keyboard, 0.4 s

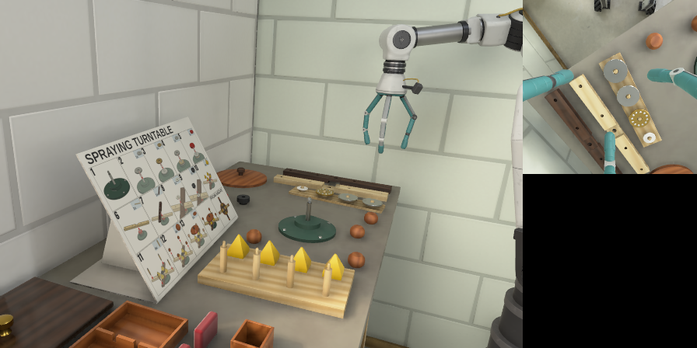R 369 275 1196, 1 100 -1, -99 1 -11, 105, tips 0 -58 200, 51 30 200, -51 30 200. Base. Camera 1270, 2 30 95, 100 -5 0

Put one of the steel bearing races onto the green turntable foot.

> a9 f65 s5 e6 x33 thumb 0 13 0 index -13 -8 -1 middle 13 -7 -1
